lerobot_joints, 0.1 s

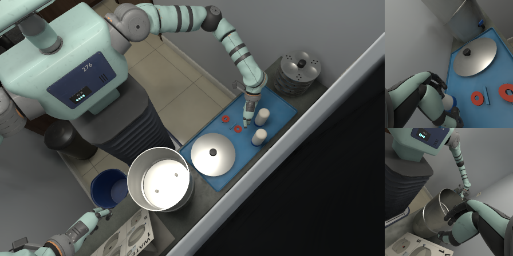R joints 93 77 -85 98 163 -82 -46, 429 -218 379, 0 0 -100, -17 99 0, 24, tips 13 21 104, 18 58 105, 3 58 106. L joints 23 69 -38 81 119 -51 -46, 456 400 100, 6 1 -100, -62 79 -3, 29, tips 13 -11 91, 13 -68 91, 5 -37 63. Torso joints 372. Base. Camera 611 15 989, -31 20 -93, 68 73 -7
{"right_j1.pos": 92.8, "right_j2.pos": 77.4, "right_j3.pos": -85.2, "right_j4.pos": 97.6, "right_j5.pos": 163.1, "right_j6.pos": -82.2, "right_j7.pos": -46.0, "right_grip.pos": 29, "right_thumb_x.pos": 12.6, "right_thumb_y.pos": 21.4, "right_thumb_z.pos": 104.1, "right_index_x.pos": 18.1, "right_index_y.pos": 57.6, "right_index_z.pos": 104.8, "right_middle_x.pos": 3.3, "right_middle_y.pos": 57.7, "right_middle_z.pos": 105.6, "left_j1.pos": 23.4, "left_j2.pos": 68.8, "left_j3.pos": -38.3, "left_j4.pos": 81.3, "left_j5.pos": 118.9, "left_j6.pos": -51.2, "left_j7.pos": -46.2, "left_grip.pos": 36, "left_thumb_x.pos": 13.2, "left_thumb_y.pos": -10.7, "left_thumb_z.pos": 90.8, "left_index_x.pos": 13.2, "left_index_y.pos": -68.0, "left_index_z.pos": 91.5, "left_middle_x.pos": 5.0, "left_middle_y.pos": -36.6, "left_middle_z.pos": 62.8, "t1.pos": 372.0, "forward.pos": 0.0, "left.pos": 0.0, "turn_left.pos": 0.0}

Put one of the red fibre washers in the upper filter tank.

{"right_j1.pos": 92.8, "right_j2.pos": 77.4, "right_j3.pos": -85.2, "right_j4.pos": 97.6, "right_j5.pos": 163.1, "right_j6.pos": -82.3, "right_j7.pos": -46.0, "right_grip.pos": 30, "right_thumb_x.pos": 13.2, "right_thumb_y.pos": 21.8, "right_thumb_z.pos": 103.9, "right_index_x.pos": 18.1, "right_index_y.pos": 57.5, "right_index_z.pos": 104.8, "right_middle_x.pos": 3.3, "right_middle_y.pos": 57.7, "right_middle_z.pos": 105.7, "left_j1.pos": 25.3, "left_j2.pos": 64.1, "left_j3.pos": -37.7, "left_j4.pos": 75.9, "left_j5.pos": 124.2, "left_j6.pos": -62.7, "left_j7.pos": -59.5, "left_grip.pos": 37, "left_thumb_x.pos": 13.1, "left_thumb_y.pos": -10.1, "left_thumb_z.pos": 90.7, "left_index_x.pos": 13.3, "left_index_y.pos": -67.6, "left_index_z.pos": 91.5, "left_middle_x.pos": 5.0, "left_middle_y.pos": -36.6, "left_middle_z.pos": 63.0, "t1.pos": 372.0, "forward.pos": 0.0, "left.pos": 0.1, "turn_left.pos": 0.0}
